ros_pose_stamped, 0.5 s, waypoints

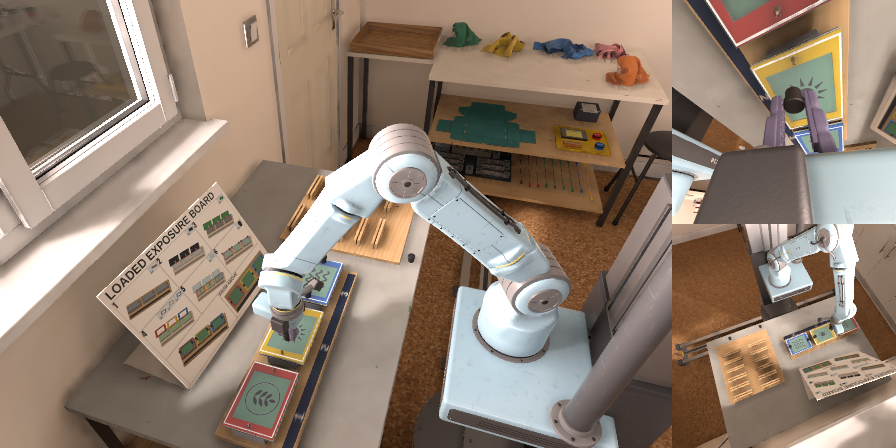R 526 168 848, 0 0 -100, 99 -15 0, 20. Base. Camera 244 689 1665, 24 -72 -65, -95 -30 -1
pose: {position: {x: 0.5257, y: 0.1681, z: 0.8478}, orientation: {x: 0.758, y: 0.652, z: 0.000, w: 0.003}}
gripper: {position: 0.0202}
base: {forward: 0.0000, left: 0.0000, turn_left: 0.000}

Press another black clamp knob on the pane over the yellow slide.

pose: {position: {x: 0.5323, y: 0.1858, z: 0.8321}, orientation: {x: 0.758, y: 0.652, z: 0.002, w: 0.002}}
gripper: {position: 0.0004}
